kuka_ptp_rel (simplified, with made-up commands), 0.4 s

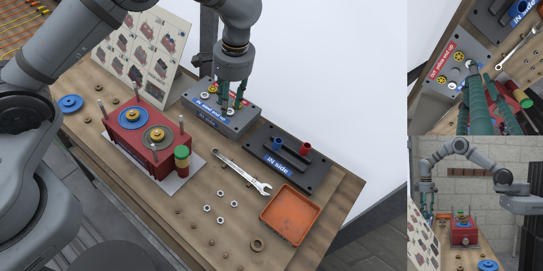R joints -33 54 48 77 -17 63 -29, 614 -81 978, 1 0 -100, -16 -99 0, 43. Torso joints 838. Base. Camera 155 -365 1560, 46 37 -81, 65 -76 2

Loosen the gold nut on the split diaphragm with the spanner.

PTP_REL {A1 -1.76, A2 14.06, A3 0.07, A4 4.58, A5 1.75, A6 -5.28, A7 30.01}
